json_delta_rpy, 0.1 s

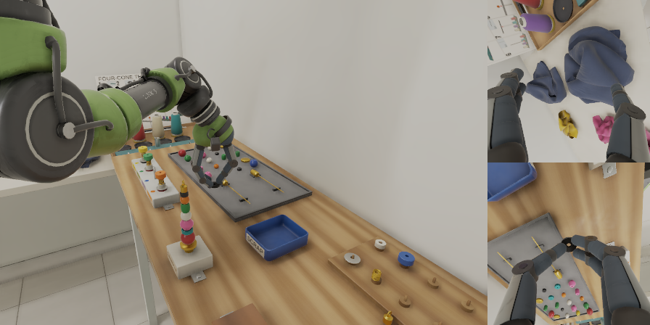R 388 -227 101, 0 1 -100, -61 79 1, 8, tips 0 -12 144, 12 13 146, -12 13 145. L 520 467 149, 49 27 -83, -80 -25 -55, 126, tips 0 75 145, 12 -74 147, -12 -74 147. Base. Camera -157 -542 419, 84 37 -40, 41 -91 1

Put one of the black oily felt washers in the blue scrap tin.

{"right": {"position": {"x": -4.7, "y": -24.1, "z": -2.1}, "rotation": {"roll": -0.2, "pitch": -0.3, "yaw": -2.1}, "grip": 0.00}}
